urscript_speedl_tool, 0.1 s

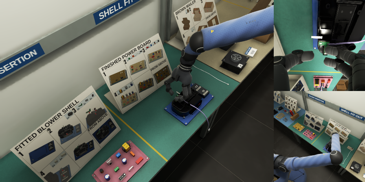R 140 913 689, -23 94 -24, 69 -1 -72, 23, tips 0 -24 158, 15 22 162, -15 22 160. Base. Camera 1804, -6 78 63, 100 7 0

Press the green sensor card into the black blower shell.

speedl(in_tool([-0.039, -0.011, -0.092, 0.00, 0.00, 0.00]), a=5)
rq_move(208)
set_thumb([0.000, 0.000, 0.000])
set_index([0.000, 0.000, 0.000])
set_middle([0.000, 0.000, 0.000])
set_base([0.000, 0.000, 0.00])
